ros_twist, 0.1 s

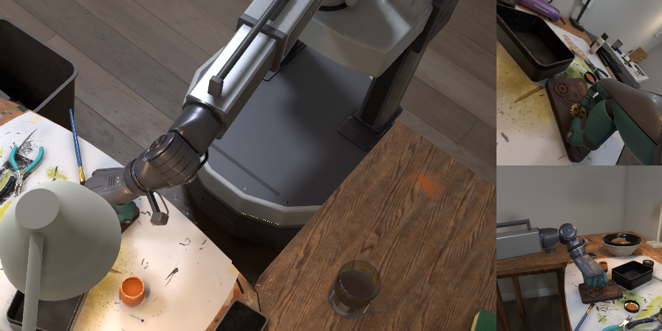R 786 38 11, 2 -2 -100, 62 -78 3, 9, tips 18 27 104, 18 69 105, 7 32 70, -7 29 65, -16 31 57. Camera 1291 554 1367, -48 -24 -84, -62 78 13

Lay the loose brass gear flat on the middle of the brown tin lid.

twist: {linear: {x: -0.004, y: 0.005, z: 0.010}, angular: {x: 0.00, y: 0.00, z: 0.00}}
gripper: {position: 0.007}
thumb: {thumb_x: 0.000, thumb_y: -0.030, thumb_z: 0.010}
index: {index_x: -0.010, index_y: 0.060, index_z: 0.020}
middle: {middle_x: 0.000, middle_y: 0.000, middle_z: 0.000}
ring: {ring_x: 0.003, ring_y: -0.013, ring_z: 0.012}
little: {little_x: 0.000, little_y: 0.000, little_z: 0.000}
